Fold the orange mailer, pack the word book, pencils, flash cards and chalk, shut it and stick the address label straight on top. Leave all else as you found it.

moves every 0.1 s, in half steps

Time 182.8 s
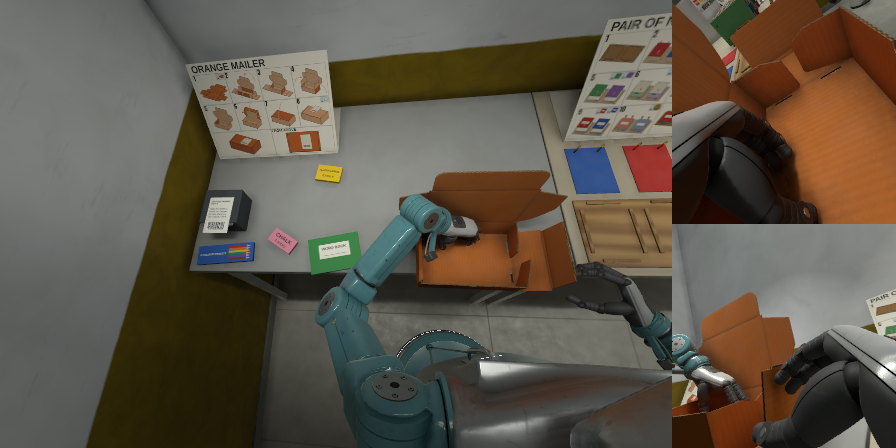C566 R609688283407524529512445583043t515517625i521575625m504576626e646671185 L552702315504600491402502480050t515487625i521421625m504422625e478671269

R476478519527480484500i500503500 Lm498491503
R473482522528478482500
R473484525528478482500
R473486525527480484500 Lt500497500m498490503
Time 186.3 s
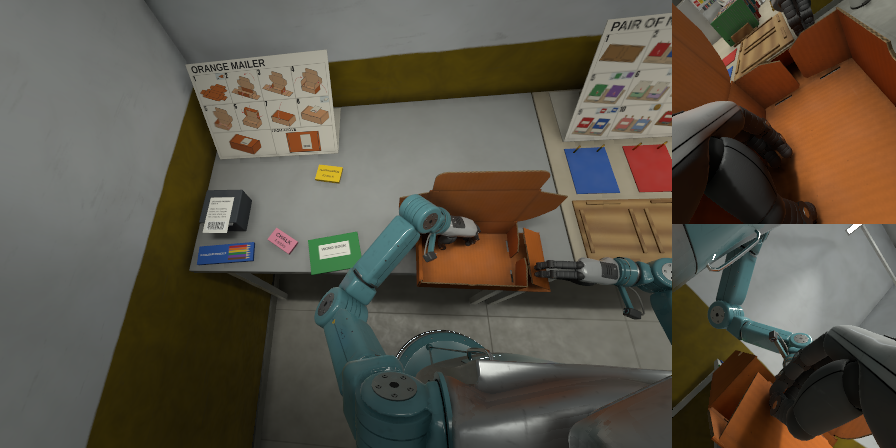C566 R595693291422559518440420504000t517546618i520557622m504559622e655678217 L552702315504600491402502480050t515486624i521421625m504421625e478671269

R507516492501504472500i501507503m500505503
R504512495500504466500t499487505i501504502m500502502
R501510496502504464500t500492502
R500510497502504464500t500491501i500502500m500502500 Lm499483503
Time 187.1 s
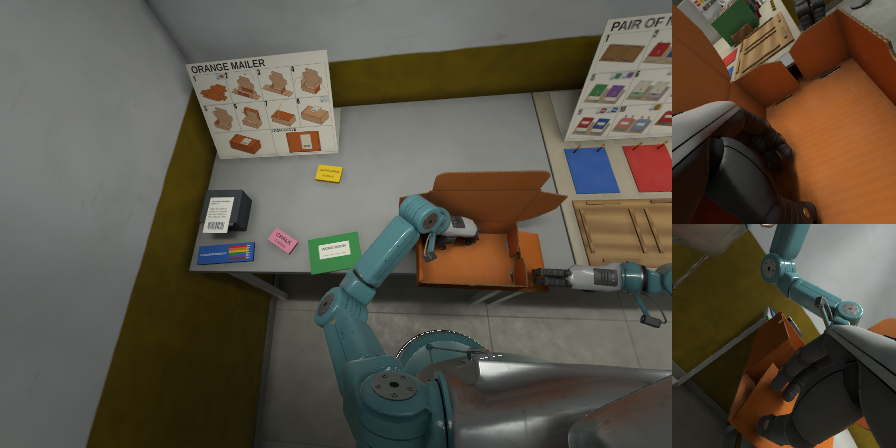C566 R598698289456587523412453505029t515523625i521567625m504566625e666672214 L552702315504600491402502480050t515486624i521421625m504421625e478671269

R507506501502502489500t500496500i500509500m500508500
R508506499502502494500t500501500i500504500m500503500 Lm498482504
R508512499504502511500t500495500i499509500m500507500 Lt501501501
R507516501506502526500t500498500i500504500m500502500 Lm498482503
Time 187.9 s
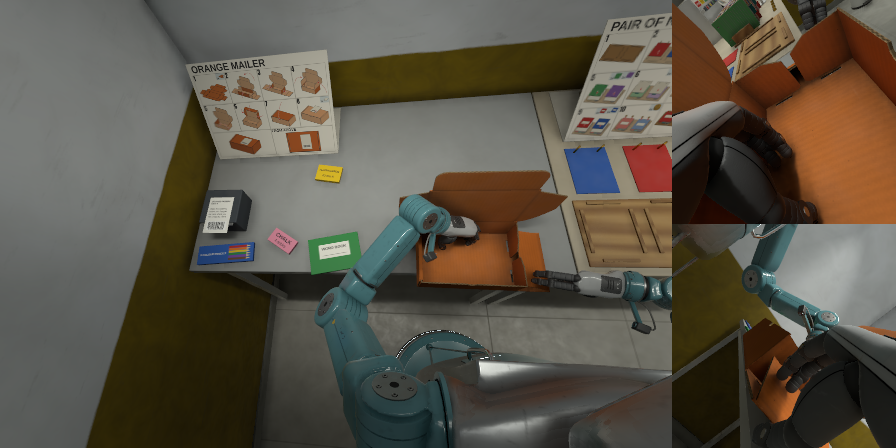C566 R600702289437572530426433504048t515517625i521582625m504578625e660675208 L552702315504600491402502480050t515486625i521421625m504420626e478671269

R492502503502502525500i500496500 Lt501501500
R489490504t500503500i500495500m500497500 Lm499483502
R486478504498500493500i500495500 Lm499484502
R483470504499500480500i500495500 Lt500501500
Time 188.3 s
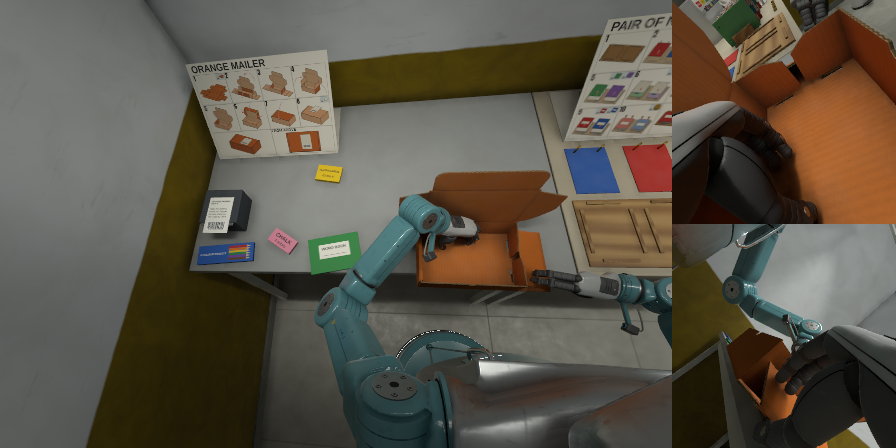C566 R598699289431565531433426504042t515519625i521577625m504574625e657676208 L552702316505600491402503480051t516486625i521421625m504418626e478671268

R489476504499500483500t500507499m500498500
Rt501515497i500493499m500495499 Lm499486502
Rt501519496i500492498m500495498 Lm499487502
Rt501513497i500496499m500497499 Lm499488502
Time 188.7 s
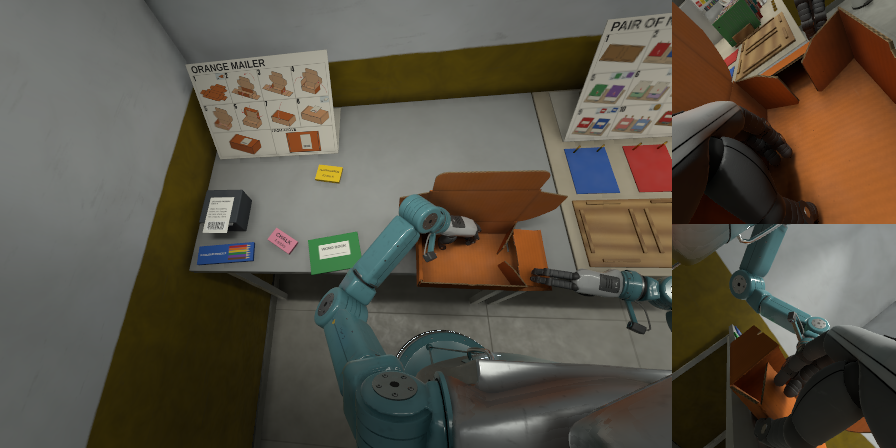C566 R597697289436570531427432505034t516523624i521573625m504570624e659675208 L552702316505600491402503480052t516486625i521421625m504417626e478671268

Rt500508499 Lm499489502
Rt500504500i500499501 Lt499501499
Rt500502500i500501501m500501501 Lm500490502
R495496503499498502500 Lm500491503
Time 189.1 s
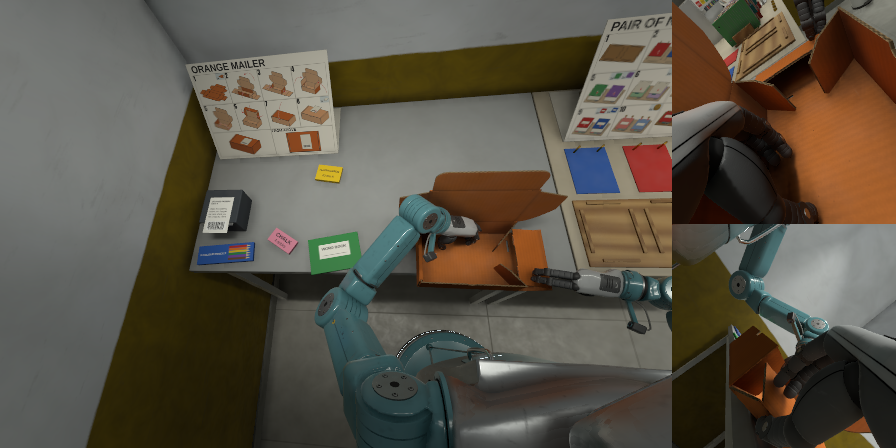C566 R597696289436570531427431505032t516523624i521572625m504569624e659675208 L552702316505600491402503480053t516487624i521421625m504417625e478671268

R489486506496496505500t499500500i500502500m500503501 Lt499500500m500491503
R485476508496494510500t500496500i500504500m500506500 Lm500492503
R485474511494494516500t499496500m500506500
R486478517494492519500t499499500i501504500m500505500 Lt499499501m500492503
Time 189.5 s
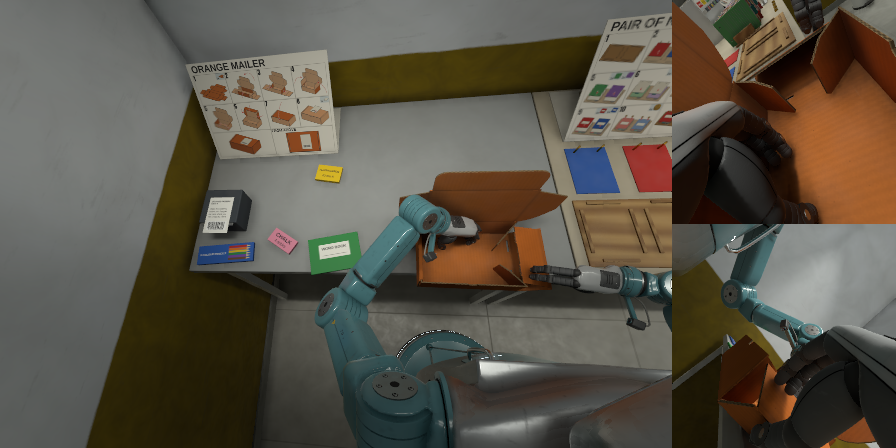C566 R594693290430567527432427505046t516514625i521576625m504575625e659676211 L552702316505600491402503479053t516487624i521421625m504418625e478671268

R486480519493492518500t498500499i501504500m500504500 Lm500493503
R483482522493490515500t498499499i500506500m500505500 Lm500494503
R480486523492490509500i500505500
R479488524493490502500t498499500i500506500m500505500 Lt498499500
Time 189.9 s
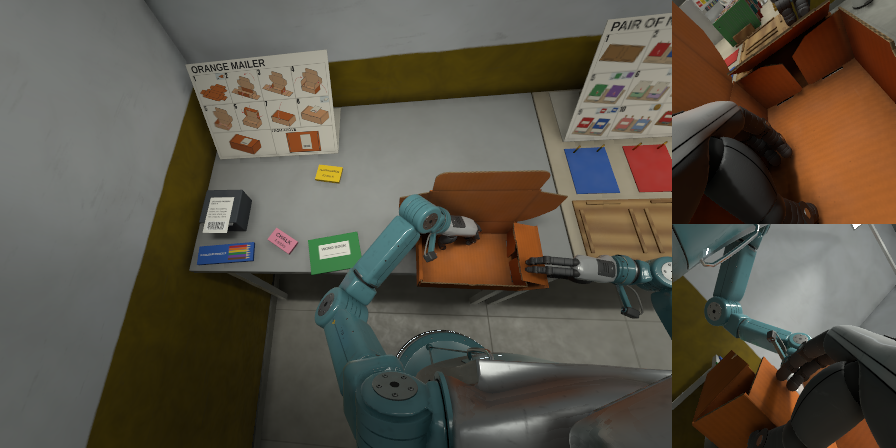C566 R591688293422560518440420504057t516509624i521582625m504581625e656678218 L552702316505600491402503479053t516487625i521421625m504418626e478671268

R476492524494492498500i500503500 Lm500495502
R476496524492492493500t499500500m500503500 Lt498498500
R476498522492494485500t499502500 Lm500496502
R476500522491494479500
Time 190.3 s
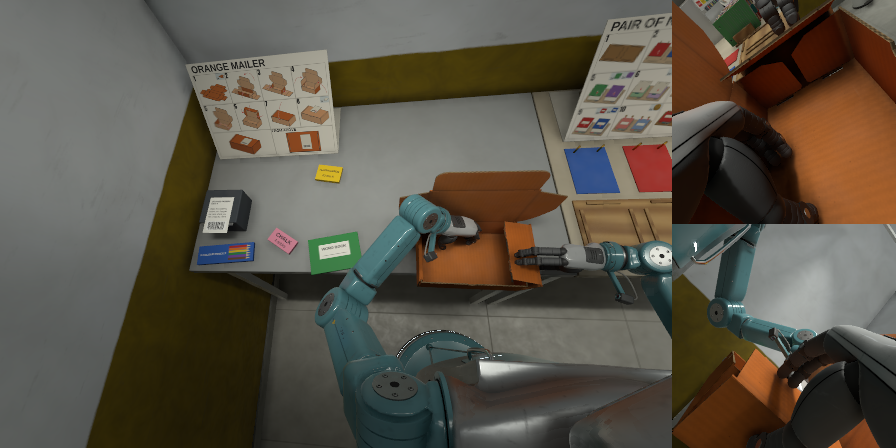C566 R586687297425565510435424505063t515506624i521585625m504584625e657678227 L552702316505600491402503479053t516487625i521421625m504418626e478671268

R475504520493494475500t499504500 Lm500497502
R480504517494496479500
Lt498497500m500498502
Rt499505500
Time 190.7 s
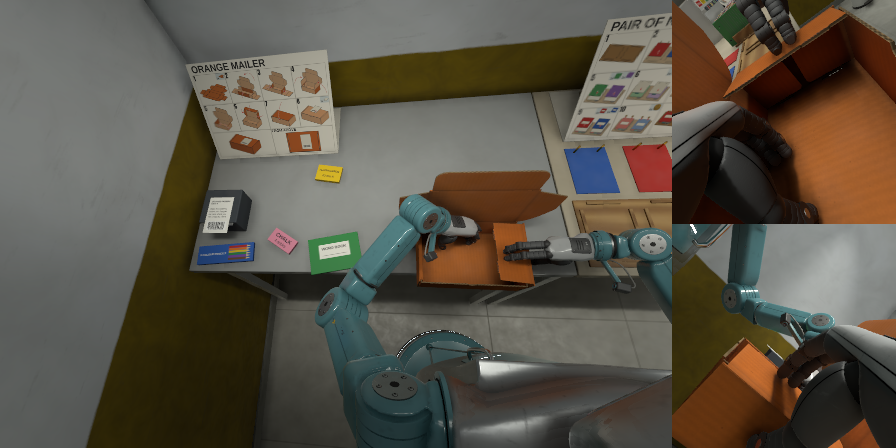C566 R583688300434575505425434506063t515507624i521585625m504585625e658676235 L552702316504600491402503479053t516487625i521421625m504418626e478671269

R500502503500500500500t499505501 Lm500499502
Lm501499502
hold
Rt498505500 Lt497496500m501500502
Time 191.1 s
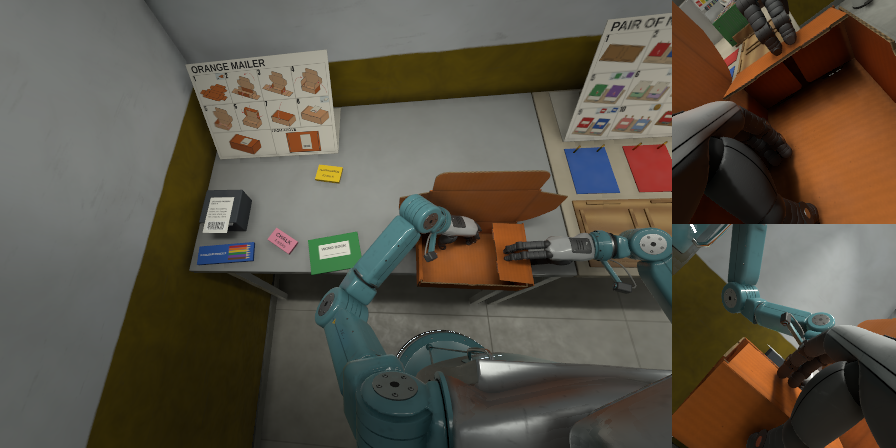C566 R583688300435575505425434506061t515509625i521585625m504585625e658676235 L552702316504600491402503479053t516487625i521421625m504418626e478671269

Rt499502500i500499500
R497504503500500497500t500506500i500495500m500498500 Lm500501502
R495510503500498484500 Lt497495499
R495516503498498469500m500497500
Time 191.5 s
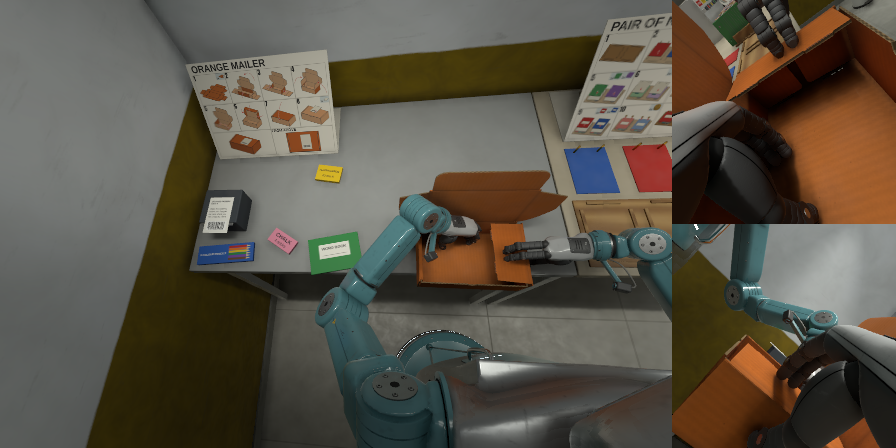C566 R582689300438578505422438505056t516511625i521582625m504584625e659676236 L552702316504600491402503479052t515487625i521421625m504418626e478671269

R495524503496500462500t499505499i500496500m500496500 Lm501501502
R493528502496500462500t500505499i500495500 Lm501501502
R494530500497500463500i500495500m500496500 Lt499498500m500501502
R496528502497500463500
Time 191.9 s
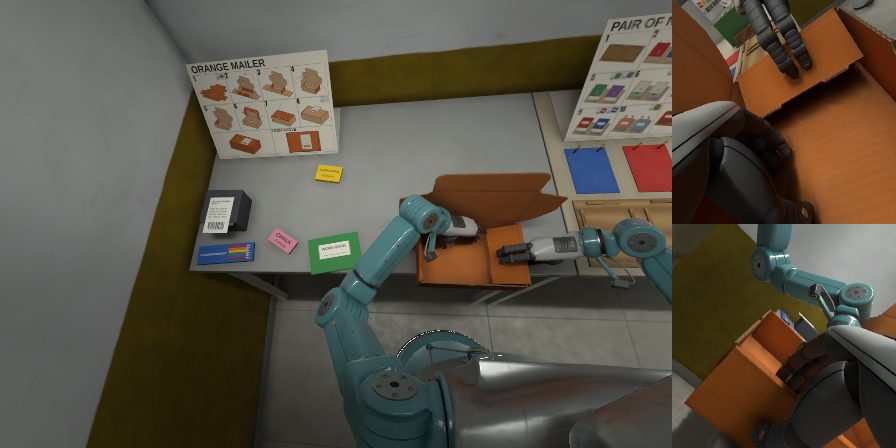C566 R582694300461592503408461506048t516517624i521579625m504580625e661673242 L552702316505600492402503479050t514484624i521421625m504419626e478671268

R499522502497500463500t500501500 Lm500502501
R500516503499500465500t500504500i500495500m500496500 Lt500499500
R502516501498500466500
R502514501498500466500t500504500i500495500m500496500 Lm500503501
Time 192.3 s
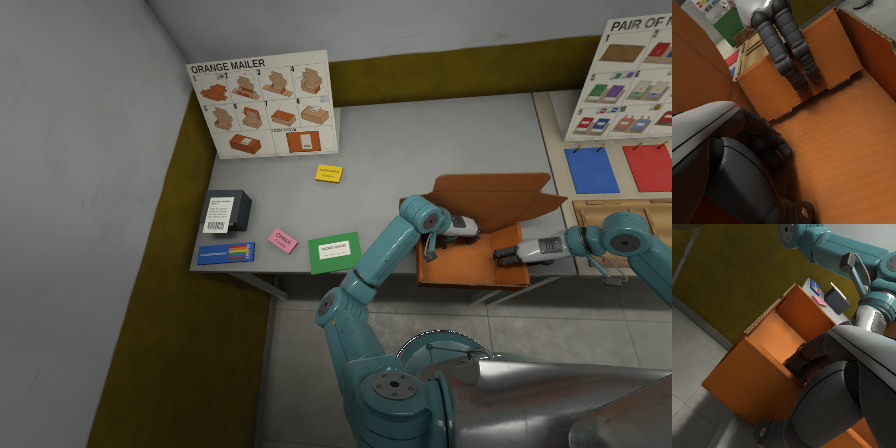C566 R583698300486599502401486507041t516520624i521575625m504576625e659671250 L552702316505600492402503480050t514484624i521421625m504419625e478671268

R500510503498500466500t500504500i500495500m500496500 Lt501500501
R500508503497500473500t500504499i500495499
R506504502498500499500t500504499i500495499m500497499
R510500501500500524500t500503500i500495500m500497500 Lt501501500m500504501
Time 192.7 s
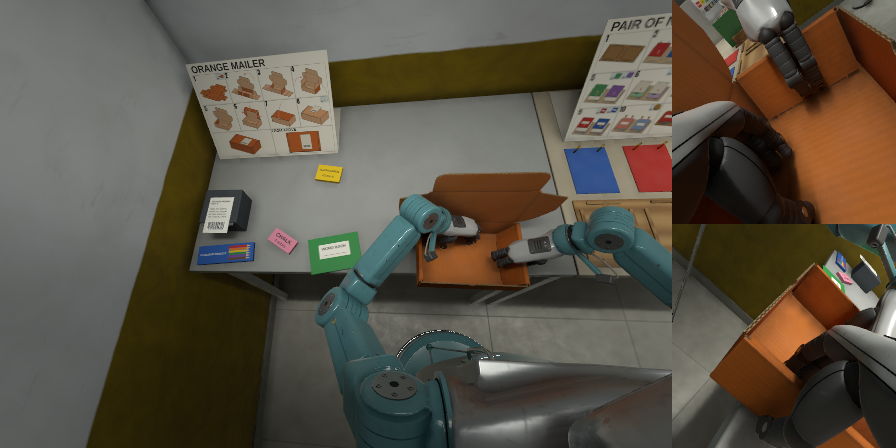C566 R584699300501600500400501507033t516524623i521572625m504573625e657670255 L552702316505600491402503480049t514484624i521421625m504419626e478671269

R513498500503500537500i500496500 Lt502502500
R513496500504500541500t500503500i499494499m500497500
R511496502504500541500t500505499i499493498m500495499
R511498502502500541500t500506499i500492499m500495499 Lt502502501m500504501
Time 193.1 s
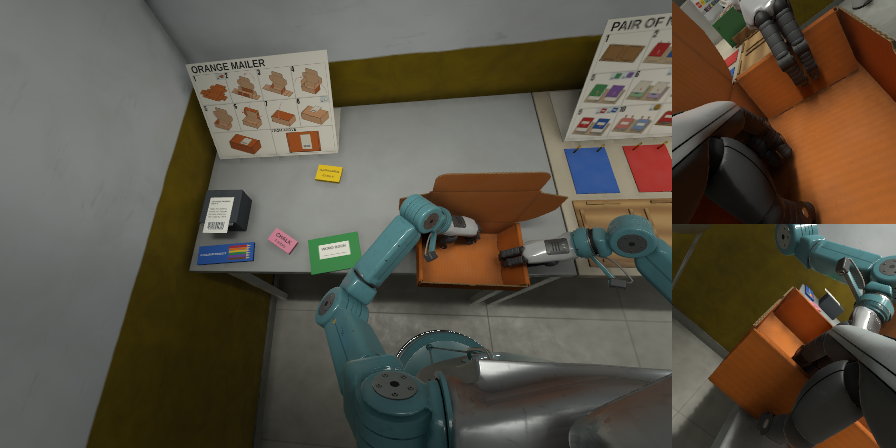C566 R585698300474596502404474506028t516528623i521570625m504571625e663671245 L553702316505600492402503480050t514485624i521421625m504420626e478671269

R511500502502500541500t500506499i500492499m500495499
R511500502504502538500t500505499i500491499m500495499
R510500504503502524500t500506499i500490498m500494499 Lt503503500
R507498504501502511500t500506498i500489497m500493498 Lm500504500
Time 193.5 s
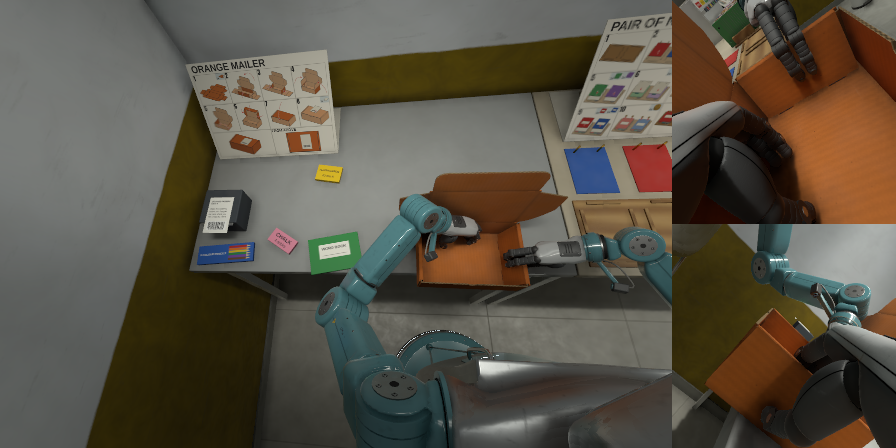C566 R585698299451587504413451506021t516533622i521569626m504569626e663673237 L553702316505600492402503480049t514485625i521421625m504419626e478671269

R505498504t500506499i499488497
Rt500507498m500493498
Rt501508498i499487497m500492498 Lt503503501
Rt501509497i500487496m500492497 Lm500505500
R506498505501500498500t501510497i500486496 Lt503504501
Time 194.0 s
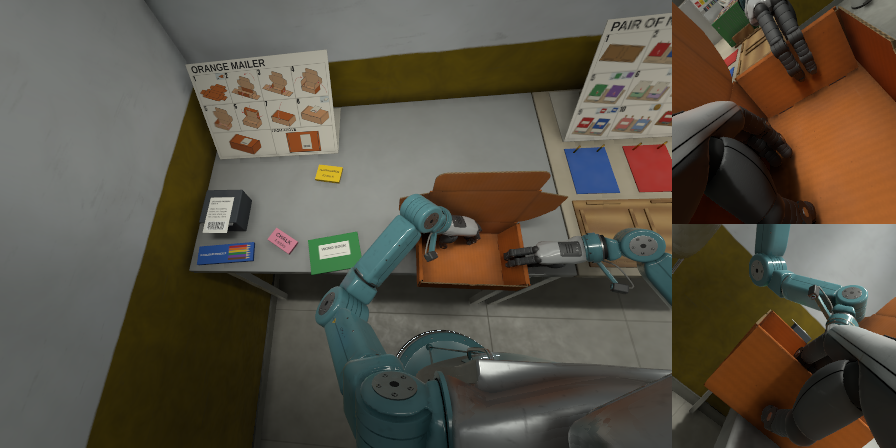C566 R585698299451587504413450506019t516534622i521568626m504568626e662673237 L553702316504600492402503480049t514485624i521421625m504420625e478671269

R505498504501500490500t501511496
R502500504499500480500t501512496i499485495m501492497 Lt504505500
R502500504498502475500t501513496m501491497
R502502504498502475500t501514495i499484495
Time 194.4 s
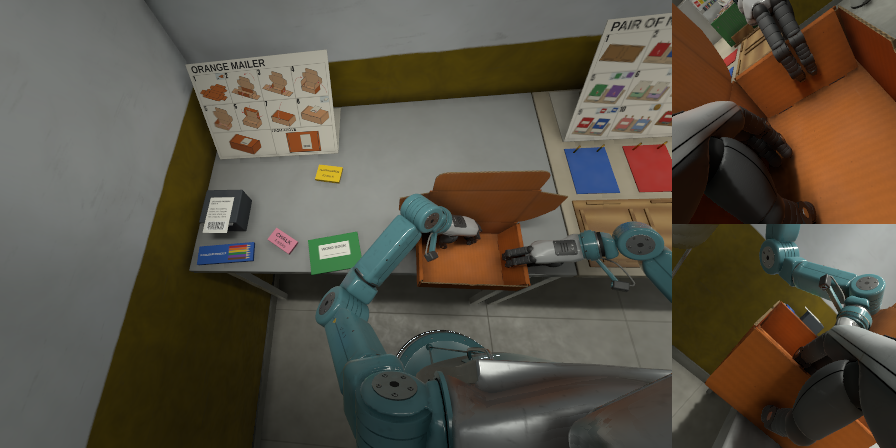C566 R585698300463593503407463507018t516534623i521567625m504567625e663672241 L553702316504600492402502480050t514485624i521421625m504420625e478671269

R500504503498500475500t501515495 Lt504505501
R500506503499500473500t501516494i499484495m500491497 Lm499504501
R499508504498500472500t502517493i499483494
R502508504497500473500t502518493 Lt505505501
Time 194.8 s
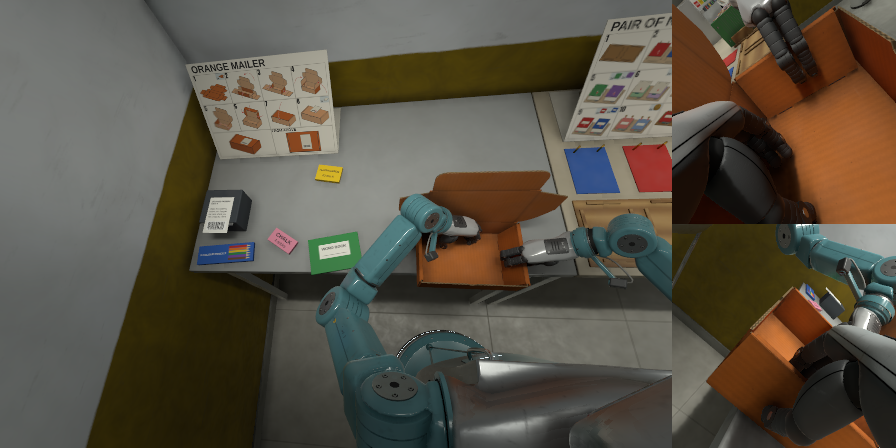C566 R584697300478598502403478506017t516534623i521566625m504566624e663670247 L553702316504600491402502480049t514485624i521421625m504421625e478671269

R502510504499502483500t502519492i499483495 Lt505506501
R505510504499502492500t502521492
Rt502522491i500483495
Rt502523490i500482494m500492498 Lt506506500
hold
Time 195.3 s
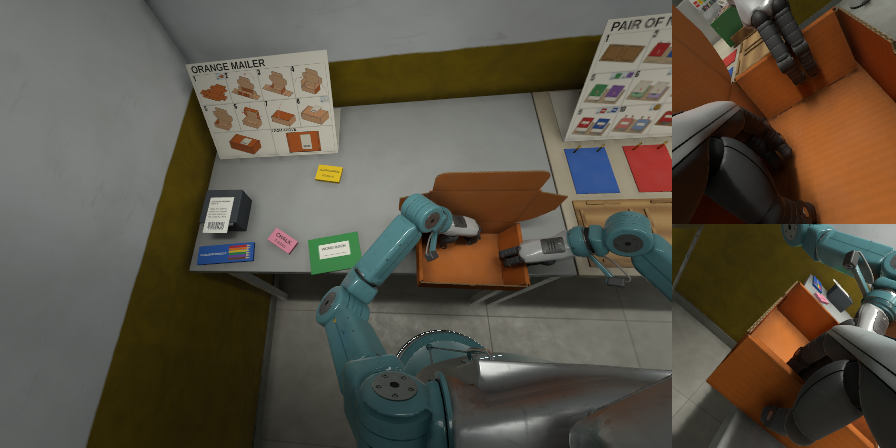C566 R584697300485599502401485507017t516533623i522565625m504566624e662670249 L553702316504600491402502481049t514485625i521421625m504421625e479671269

R509512502500500503500t503525489i499481494m500491498
R511510502501500517500 Lm500503501
R511510502501500527500t503526488i498480493m500490497
R511508502501500530500t503526487i498478491 Lm500502501
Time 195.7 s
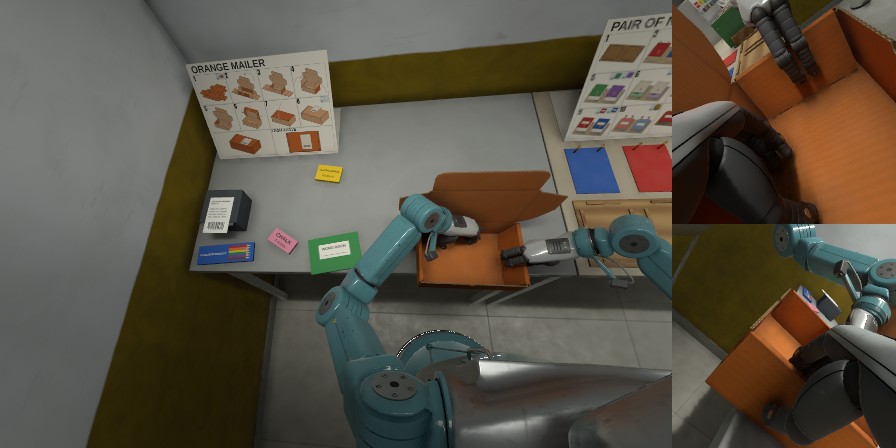C566 R585697300473596503404473507017t516535622i522566625m504567625e664670245 L553702316504600492402502480051t516487624i521421625m504421625e478671269

R511506502501500530500
R511504502502500531500i500476491m501488495
R510502504502500534500
R510498504502502534500 Lt503503500
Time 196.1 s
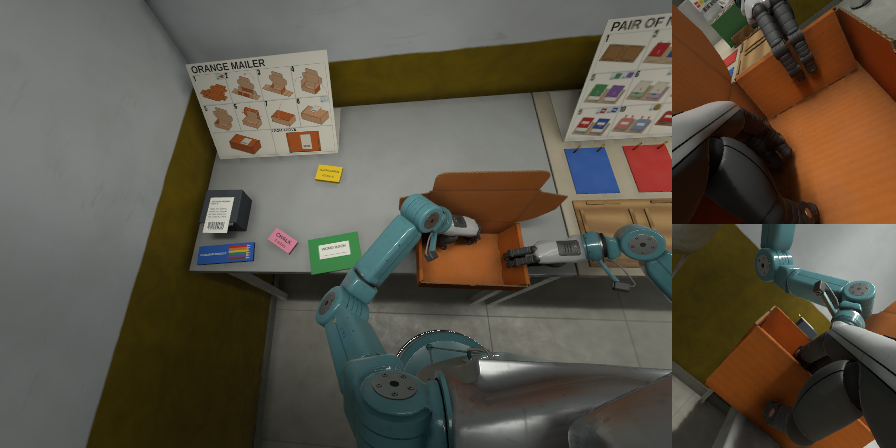C566 R585698300453588503412453505016t516537621i523568626m505568626e664672239 L553702316504600491402502480051t517487624i521421625m504421625e478671269

R509496502502502525500t502522490i497474490m500485494
R507496501501500514500 Lt502503500
R506494502501500508500 Lm499501501
R505494504t504520492i500472489m501483493
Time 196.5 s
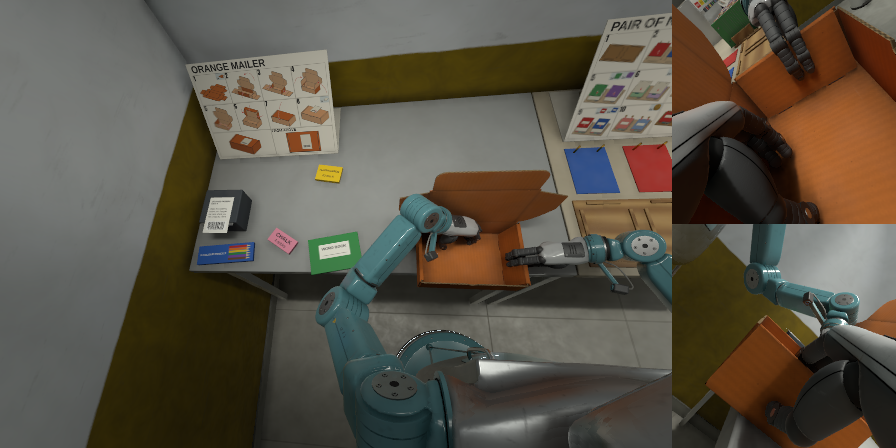C566 R586698299444583504417444505016t515538620i519569626m504569627e663673236 L553702316504600491402503480051t517487624i521421625m504421625e478671269

Lt501503501
Lt501502501
hold
R503494503502500501500t502516494i499479493m500488495
R500494503501500490500t501506498i499493498m500496498 Lt500503501m500502501
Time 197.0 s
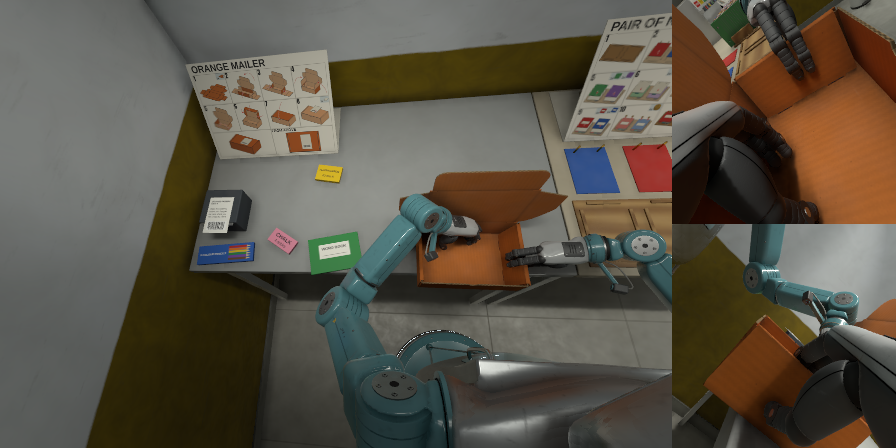C566 R586698300445583504417445505016t516537621i522568626m505569627e663673236 L553702316504600491402502480051t516486625i521421625m504420625e478671269

R497496503498500477500t500499500i500501500m500501500
R496496502498500469500t500499500i500501500m500501500 Lt500502500
R495498503498500466500t500498500i500502500m500502500
R492500503497500463500
